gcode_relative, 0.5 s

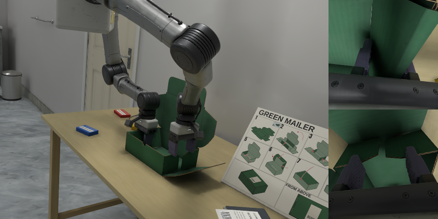R 378 -182 87, 1 0 -100, -86 -51 -1, 70. L 255 16 34, 0 0 -100, -54 84 0, 37. Base. Camera 159 -1278 542, 12 96 -27, 99 -9 11

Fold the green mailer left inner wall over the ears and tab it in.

T2 G91 G1 X-3.8 Y6.2 Z3.3 A0.0 B0.0 C0.0 S0.0
